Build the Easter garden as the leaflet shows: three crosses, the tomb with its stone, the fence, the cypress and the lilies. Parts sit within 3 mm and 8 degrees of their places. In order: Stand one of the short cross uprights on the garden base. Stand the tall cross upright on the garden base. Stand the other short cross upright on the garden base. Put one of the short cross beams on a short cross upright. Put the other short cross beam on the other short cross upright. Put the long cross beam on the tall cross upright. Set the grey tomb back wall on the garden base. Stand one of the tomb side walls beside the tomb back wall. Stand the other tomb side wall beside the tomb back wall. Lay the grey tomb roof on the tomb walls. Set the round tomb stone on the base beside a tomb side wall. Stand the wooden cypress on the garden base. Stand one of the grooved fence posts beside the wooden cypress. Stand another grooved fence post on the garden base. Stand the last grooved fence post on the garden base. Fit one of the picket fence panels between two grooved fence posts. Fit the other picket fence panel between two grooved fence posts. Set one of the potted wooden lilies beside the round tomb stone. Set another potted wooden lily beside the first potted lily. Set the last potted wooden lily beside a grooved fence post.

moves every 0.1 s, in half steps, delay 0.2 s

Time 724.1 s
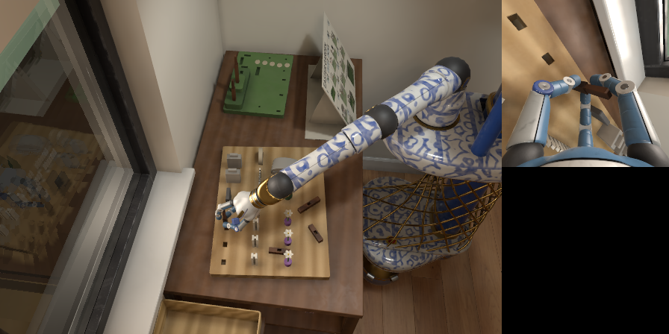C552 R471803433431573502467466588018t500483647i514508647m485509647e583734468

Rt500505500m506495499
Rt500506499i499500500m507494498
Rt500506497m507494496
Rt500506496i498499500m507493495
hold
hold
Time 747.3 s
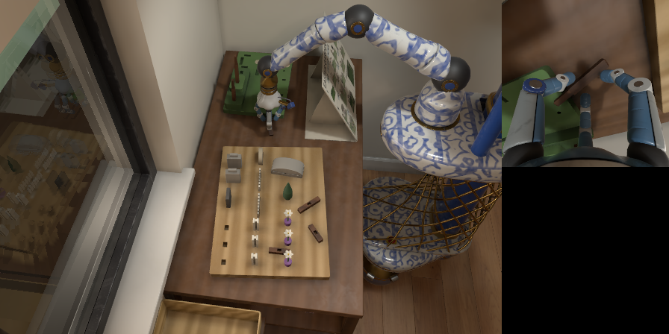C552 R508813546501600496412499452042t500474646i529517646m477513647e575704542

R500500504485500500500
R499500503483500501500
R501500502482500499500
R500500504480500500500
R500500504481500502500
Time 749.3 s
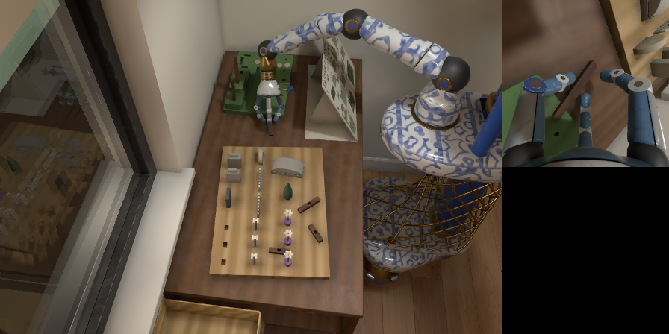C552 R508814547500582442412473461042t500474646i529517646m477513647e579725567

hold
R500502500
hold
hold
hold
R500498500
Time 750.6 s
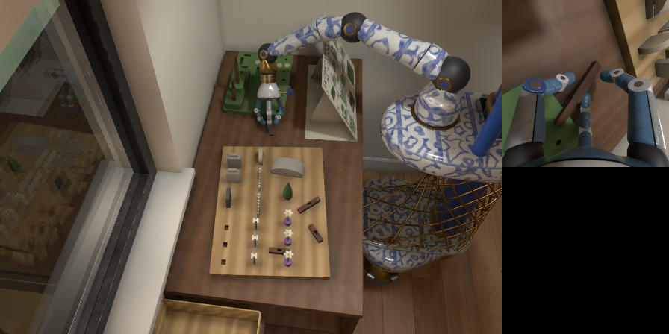C552 R508817547500581441412472461041t500474647i529517646m478513647e578728567

Rt500505499m507496499
Rt500503499m506496498
Rt500505498m509494497
Rt500507498m510492496
Rt500508497m510491495
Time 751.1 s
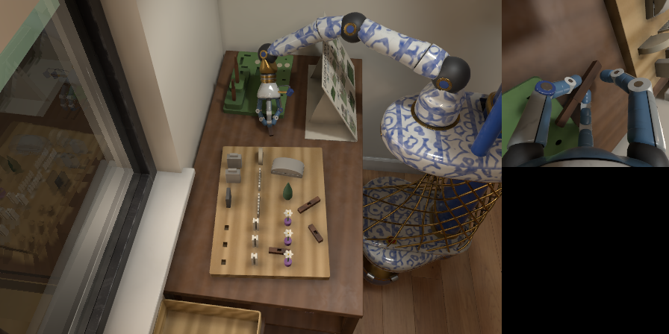C552 R508817547500581441412472461028t500484647i529517646m486509648e578728567

Rt500509496m510488494
Rt500510495m510486492
Rt500511494m509485492
hold
R500498500
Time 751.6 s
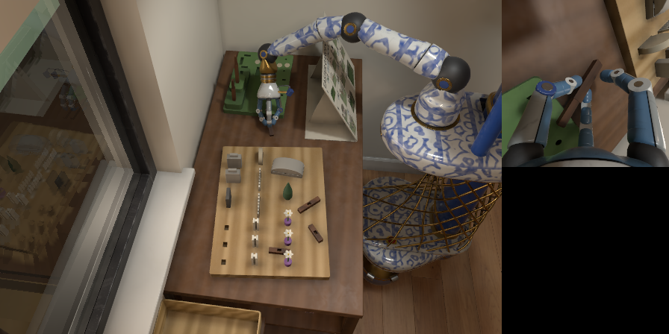C552 R508817547500581441412472461026t500486647i529517646m488509648e578728567

R500490500
R500480500
R500476500
R500478500
R500486500
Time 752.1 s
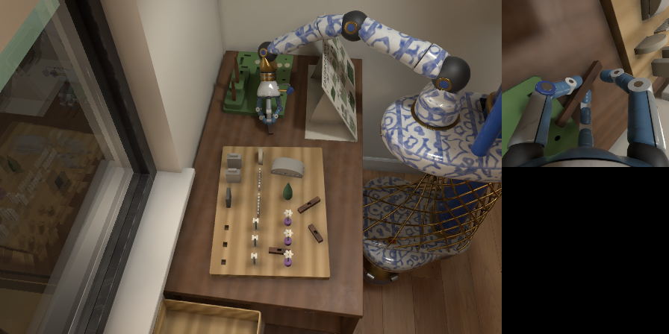C552 R508814547500581441412472462027t500486647i529517646m486509648e579727567

hold
hold
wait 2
R499486503501498502500
R499476509502496506500
R500474520505492513500
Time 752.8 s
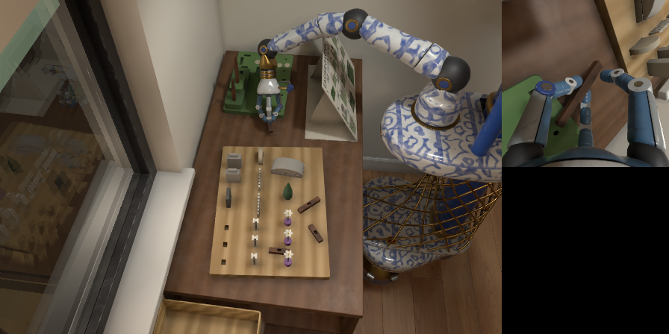C552 R508812547500581441412472461027t500486646i529517646m486509648e579725567

R498478531509488520500
R497478538513484525500
R495478545515482526500
R494478546516480528500
R494480546516480528500
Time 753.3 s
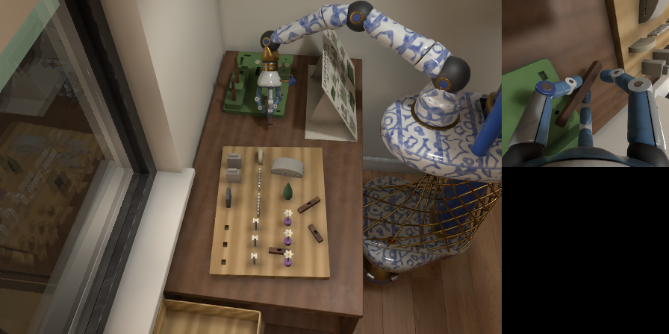C552 R507806554494584446420463452027t500486646i529517646m486509648e583718570

R494480546518482527500
R493478544517482525500
R493478544517480525500
R491480545519480524500
R491482545521480524500
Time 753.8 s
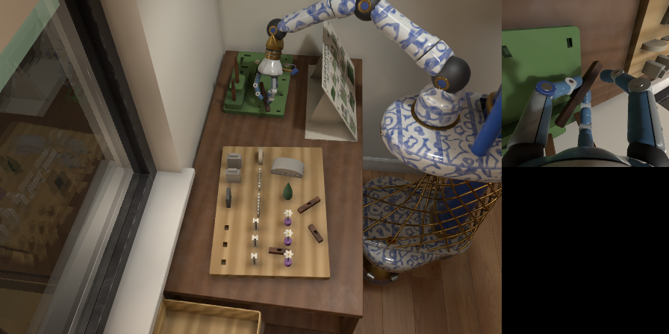C552 R505801566481588457441455433027t500486646i529517646m486509648e589711574

R488480542521480524500
R487480545521480524500
R486480543521480524500
R486480543523480523500
R485480541525480522500
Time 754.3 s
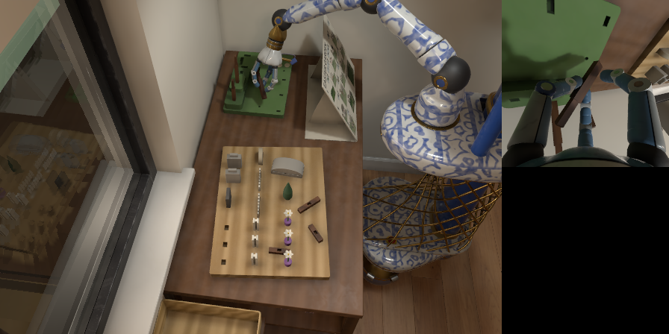C552 R502796578468589468465458416027t500486646i529517646m486509648e594707577

R483482542525482522500
R480482541524482520500
R480482541526480519500
R481482543526480519500
R479482542526482519500
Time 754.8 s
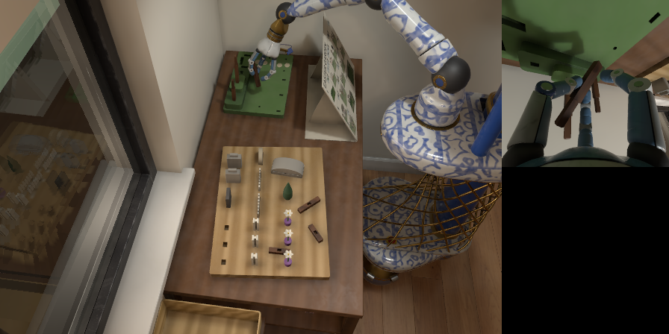C552 R497790590455587480489473404027t500486646i529517646m486509648e597706579

R476484541528482519500
R476490541529482518500
R476498541529484518500
R475512539527484517500
R476522536526484515500
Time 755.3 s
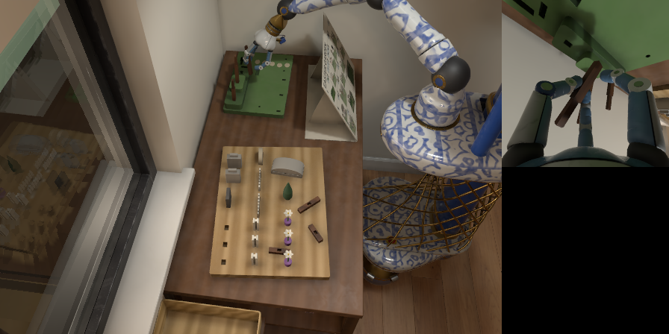C552 R490786601443582492509497400027t500486646i529517646m486509648e599708582

R480526530523488512500
R485526522517492510500
R490526513511496506500
R497524508506498504500
R499514503
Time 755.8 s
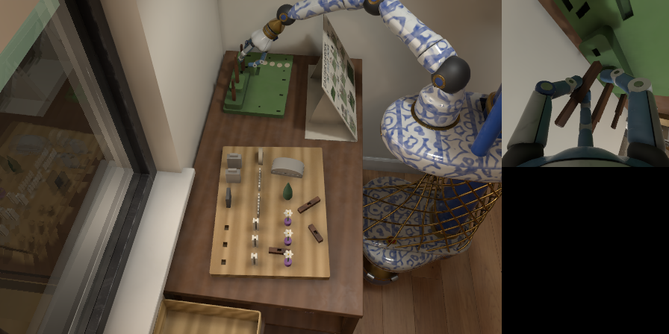C552 R484791610434575501521520404027t500486646i529517646m486509648e598715584

hold
hold
hold
hold
R500502500500498500500
R497502503500496500500
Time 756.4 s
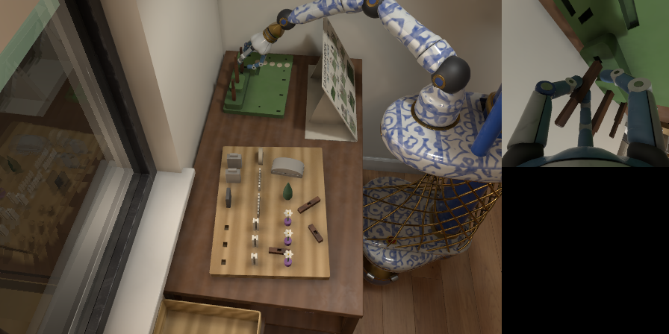C552 R484795611433574502521522405027t500486646i529517646m486509648e598717585

R496504506500494500500
R496504506500494500500
R497504503
hold
R498504501
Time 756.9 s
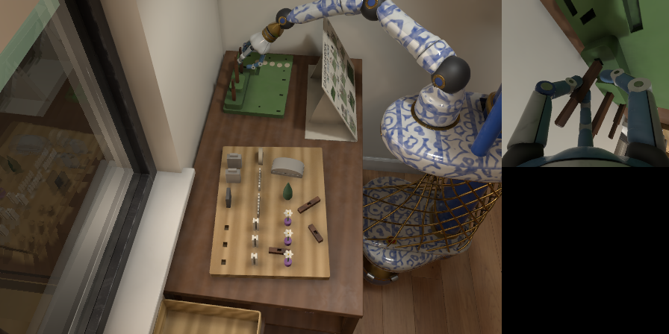C552 R483796612433574500525522406027t500486646i529517646m486509648e597721586

R500506500
R500508500
R500508500
R500508500
R500508500
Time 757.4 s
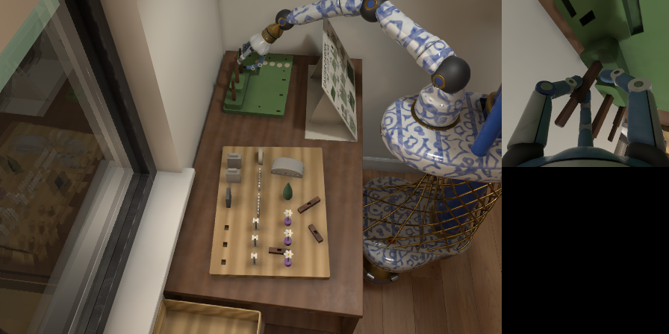C552 R483797612433574500525523406027t500486646i529517646m486509648e597722586

R502510499
R500510500
R500510500
R500508500
R500508500
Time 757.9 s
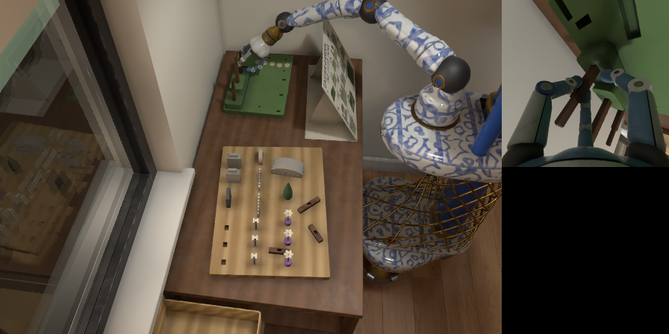C552 R483800612433574500525522406027t500486646i529517646m486509648e597724586

R500506500
R500504500
hold
hold
R500500500
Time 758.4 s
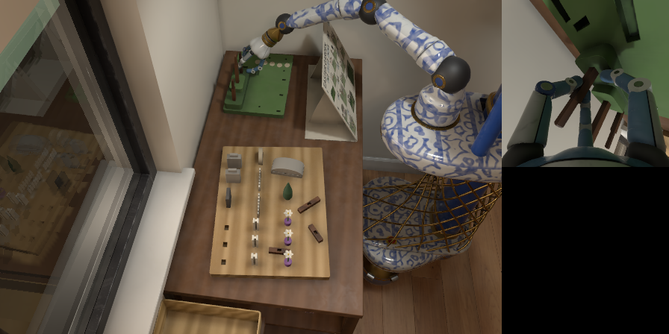C552 R483801612433574500525523406027t500486646i529517646m486508648e596725586

hold
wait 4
Rt500500501m502499499
Rt500500501m501500500
Rt500500499i501500500m499500500
Rt500500499i502501500m499500500
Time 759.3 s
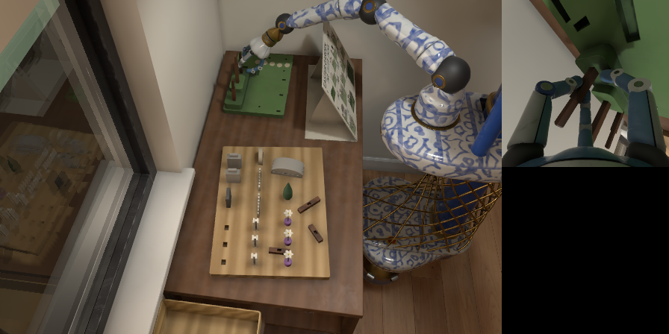C552 R483801612433574500525523406028t500486647i529517646m485509648e596725586

Rt500498499i503502500m498500499
Ri503502500m498500499
Rt500498500i501501500
R500498500t500499500i498499500
R502488499t500494500i497498500m496503500
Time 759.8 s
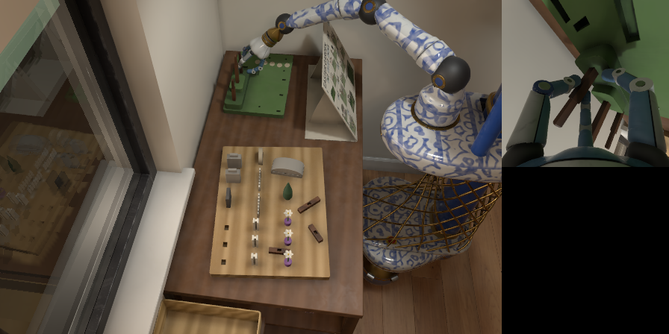C552 R483801612433574500525522406033t500483647i532519646m483510648e596725586

R504476498i496498500m497502499
R504454498i497498500
R502434499i496498500
R500416500i496497500
R502408499i496497500
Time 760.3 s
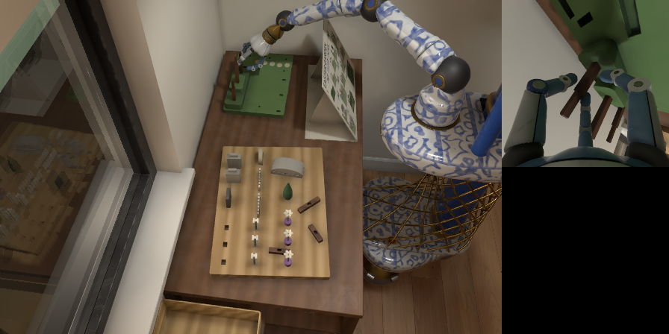C552 R483796612433574500525523406037t500477647i528517646m480512647e598721586

R503422497i496497500
R504444490497500499500i496498500
R508466468495504498500i496498500
R516478445491508495500
R525482422487512495500i499499500
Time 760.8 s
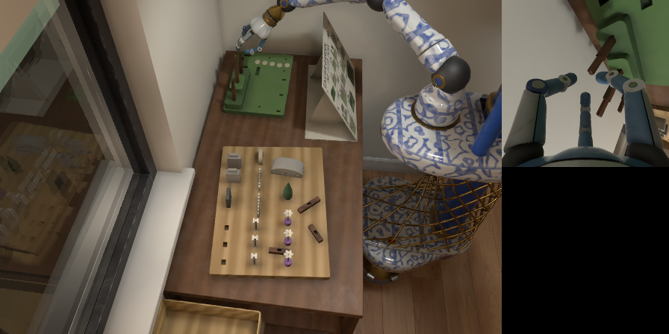C552 R484776611433574500525522406033t500477647i523513646m479512647e600710584

R532484406483516492500
R535484398483518490500
R534486396483516490500
R535488398485516489500
R534486396485518489500
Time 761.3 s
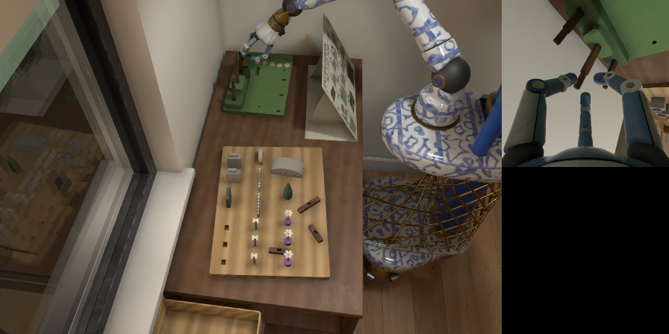C552 R491771590437577499514510401031t500477647i520512646m479512647e604692575

R531486395485518489500
R532486397483518490500
R533488399483518490500
R534486396485518491500
R533486394487518490500
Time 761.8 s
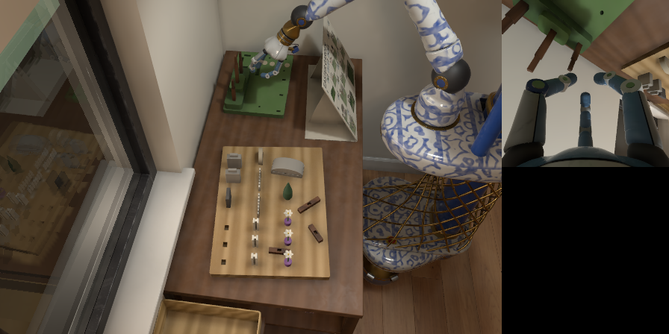C552 R500768563443582497498495400031t500477647i520511646m479512647e607677558

R534486396486518488500
R533488399485518489500
R533490399485518491500
R532496397487518490500
R532506397486518488500
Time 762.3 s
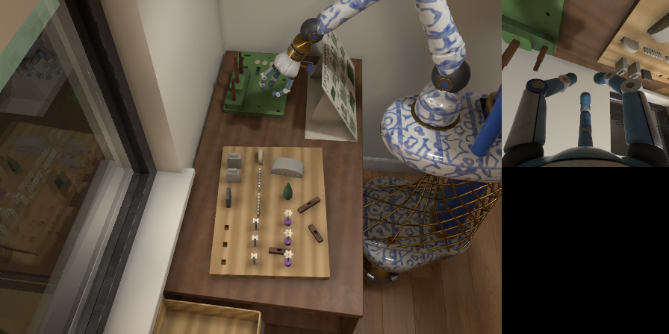C552 R510765536449586495480483404031t500477647i520511646m479512647e611667540

R532520402487518490500
R531532404487518490500
R533536403487520490500
R531538404489520489500
R531540404490518491500
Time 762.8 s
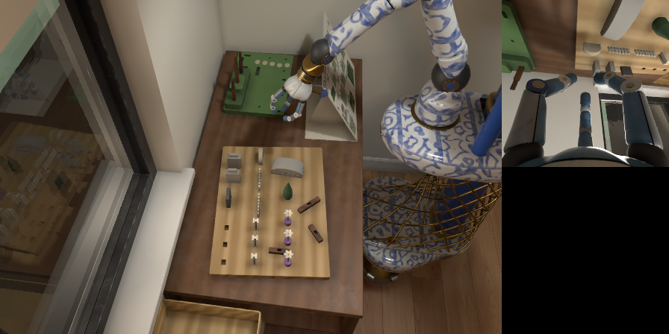C552 R519768509455589493462474411031t500477647i520511646m479512647e612665526

R531540404490518491500
R531540404490518491500
R531538404490520491500
R531538404489520489500
R531538404489520489500
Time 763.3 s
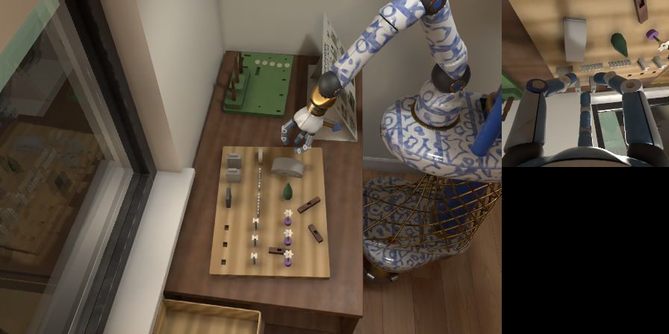C552 R527779484462592492445470422031t500477647i520511646m479512647e608667512

R531538404490518491500
R533538403492518491500
R533538403492520491500
R531540404492520491500
R531540404492520491500e498534434
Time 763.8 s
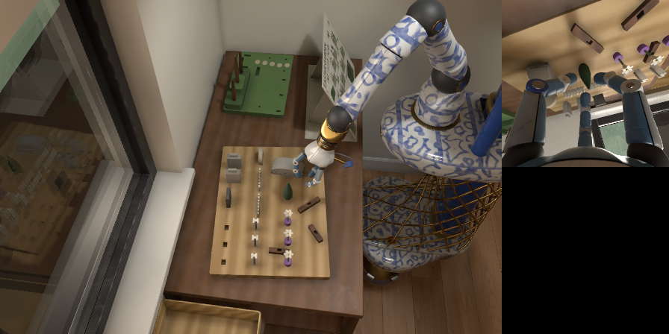C552 R536789458469594490429470436031t500477647i520511646m479512647e605673496

R531538409492518491500e501536436
R527534421492516492500
R519530438493512494500
R512526462495508498500
R506522482
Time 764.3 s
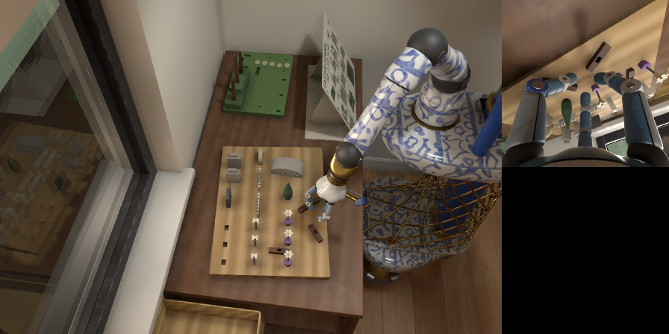C552 R545799434475596489417473452031t500477647i520511646m479512647e604682479

R503514497
hold
hold
hold
hold
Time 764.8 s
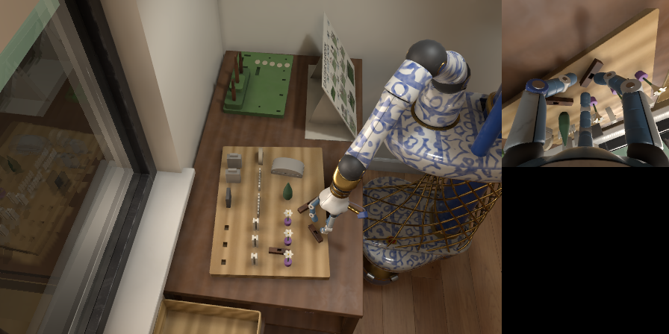C552 R546804429476596488415473456031t500477647i520511646m479512647e604686475

R499502498t500494500i505503500m495503500
R499508498499500498500t500488500i510506500m490505500
R499512498t500484500i514508500m486508500
R497514497t500483500i515509500m485509500
R498518496t500484500i515509500m485509500
R499520498t500489500
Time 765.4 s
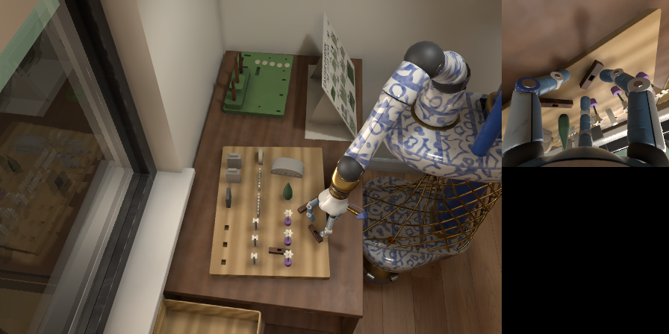C552 R546806428476596487414473456057t500462647i531518647m468518647e603687475

R500522500
R501522502
R501520502
R500518500
R500514500
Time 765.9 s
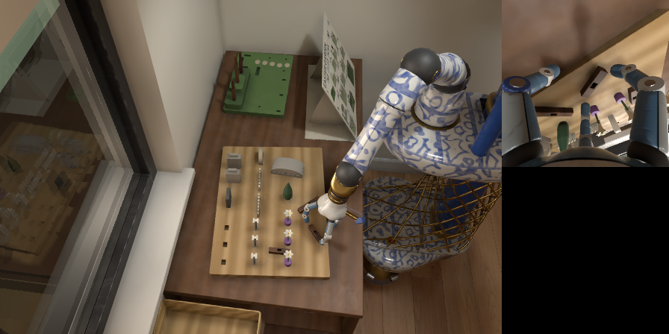C552 R546812428477596487414473456085t500449647i544525647m456525647e601690473

R500512500
R500508500
R500504500
R500502500
hold
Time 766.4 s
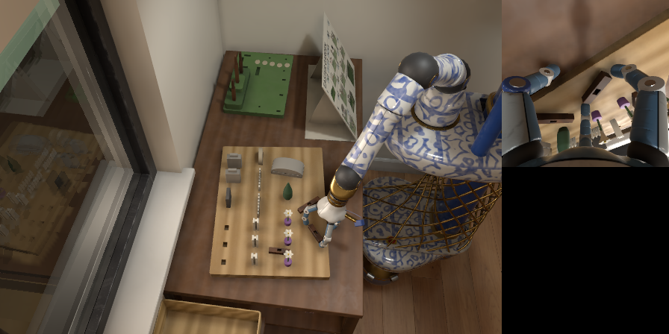C552 R546815428477596487414473456085t500449647i544525647m456525647e600693472

hold
Rt500502500i490495500m498501500
Rm512493500
Rt500502500i490494500m513492500
Ri489492499m511493499
Ri488492499
Ri487493498
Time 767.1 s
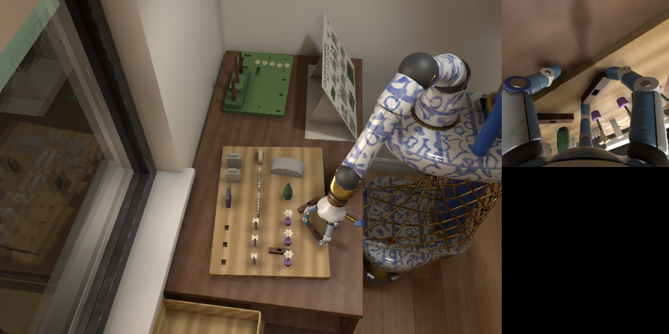C552 R546815428476596487415473456076t500451647i537521647m461523647e600693471

Ri485494497
Ri484495496
Ri484497496
Ri484499496
Ri485500497
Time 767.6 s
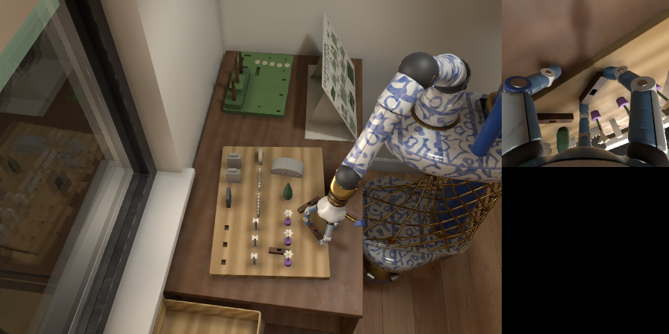C552 R546815428476596487415473456073t500451647i535518647m460520647e600692472

hold
R499500503
R500486504501502497500
R498470510
R488452527502504499500
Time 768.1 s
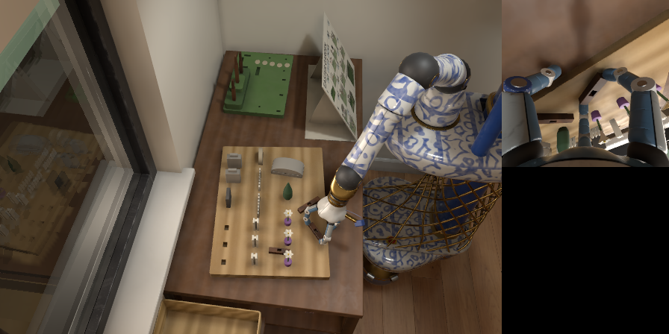C552 R546815428476596487415473455073t500451647i533519646m458520647e600692471

R479444548502506499500
R469440565500508500500
R466442578499510498500
R464442583501510497500
R462446584502510499500
